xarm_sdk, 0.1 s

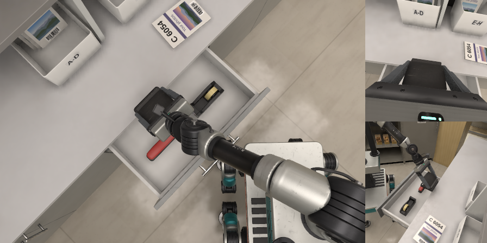R 390 553 986, 46 46 -76, 71 -70 0, 107. Camera 215 457 1917, 12 0 -99, -2 -100 0
arm.set_servo_cartesian([389.7, 553.0, 986.1, -179.9, -40.8, 45.2])
arm.set_gripper_position(709)

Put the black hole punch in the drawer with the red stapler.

arm.set_servo_cartesian([382.0, 515.2, 977.2, -179.9, -40.1, 44.7])
arm.set_gripper_position(642)
